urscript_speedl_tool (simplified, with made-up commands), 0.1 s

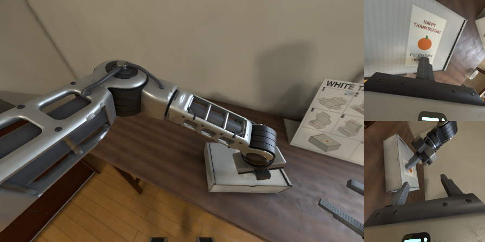R 352 311 66, -62 14 77, 0 -98 18, 80. L 245 400 161, 42 90 8, 91 -42 -2, 0. Base. Head 0 46. Camera 493, 0 72 70, 100 0 0

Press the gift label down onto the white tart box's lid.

right: speedl(in_tool([0.000, 0.000, 0.000, 0.00, 0.00, 0.00]), a=5)
right: rq_move(70)
left: speedl(in_tool([0.001, 0.007, -0.009, 0.00, 0.00, 0.00]), a=5)
left: rq_move(255)
set_base([0.000, 0.000, 0.00])
set_head([0.00, 0.00])
